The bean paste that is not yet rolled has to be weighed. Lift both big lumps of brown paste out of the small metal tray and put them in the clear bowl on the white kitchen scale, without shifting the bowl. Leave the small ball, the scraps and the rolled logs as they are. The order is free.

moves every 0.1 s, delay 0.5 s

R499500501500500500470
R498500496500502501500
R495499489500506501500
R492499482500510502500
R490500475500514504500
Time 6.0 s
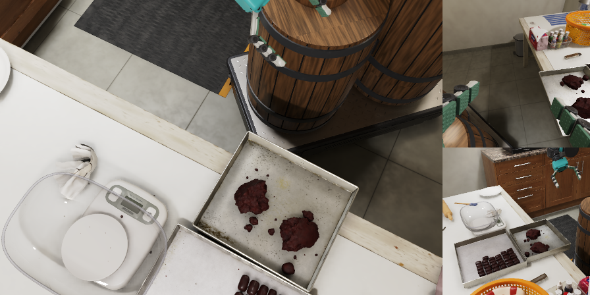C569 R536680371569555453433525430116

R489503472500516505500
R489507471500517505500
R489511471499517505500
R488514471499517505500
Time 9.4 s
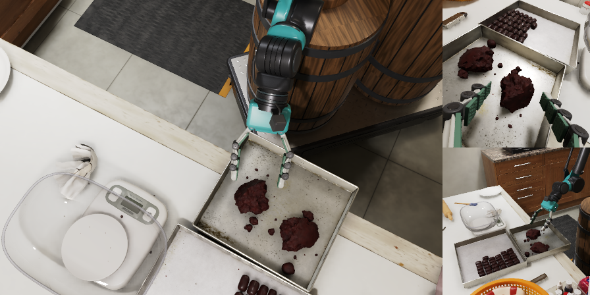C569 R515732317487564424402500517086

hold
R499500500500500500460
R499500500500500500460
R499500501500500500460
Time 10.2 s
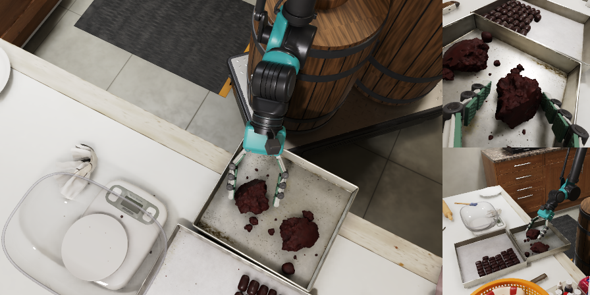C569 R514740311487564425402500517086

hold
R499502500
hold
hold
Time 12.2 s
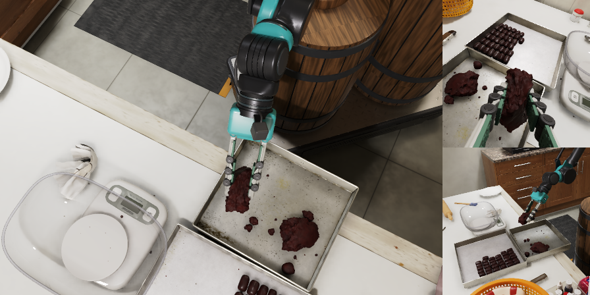C569 R505714309485566426402500520030

R490492499
R479485496500501500504
R467480493501502500500
R457478490501504500500
R451479489501505500500
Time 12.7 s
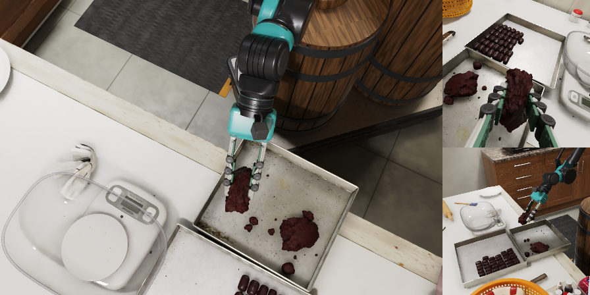C569 R505713309485566426402500520030

R449483489502506500500
R449486489502507499500
R448488488502507499500
R447491488503506500500
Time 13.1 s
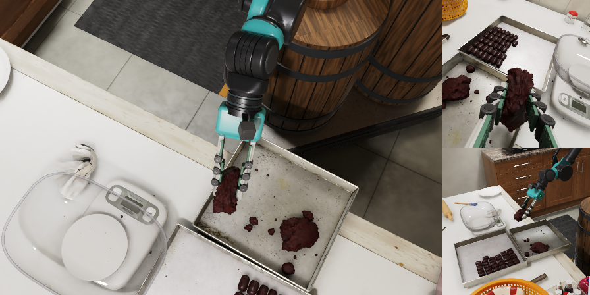C569 R495707307484567427402500522027

R447495488503506500500
R447498489502507500500
R447502489502507500500
R448508489502506500500
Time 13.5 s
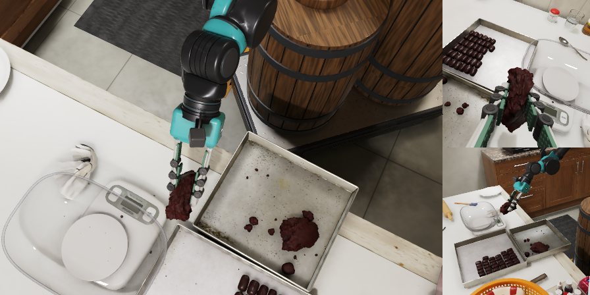C569 R474700302479570431405501530026

R449514490502505499500
R454523490501504500500
R460531491501503500500
R472537493
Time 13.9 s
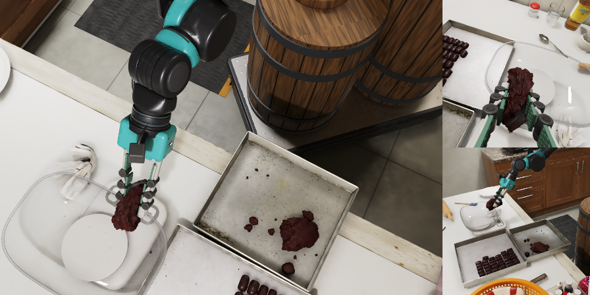C569 R451698297474573437408500539026

R481539496
R490535497
R495529497
R498522498
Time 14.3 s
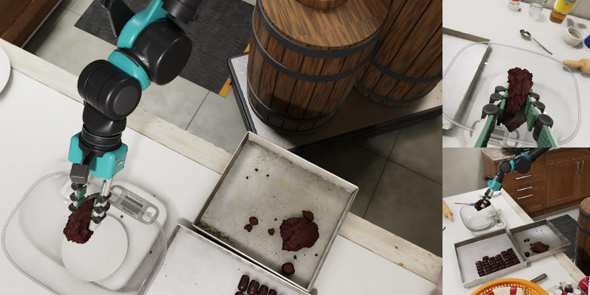C569 R430706292471575441411500545026

R499515499501500500528
R499507500
hold
hold
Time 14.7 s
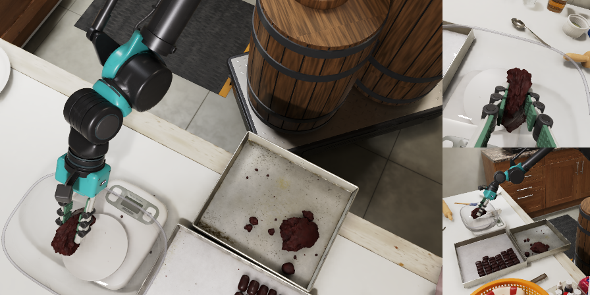C569 R423722290470575441411500545026

R499501500
hold
hold
hold
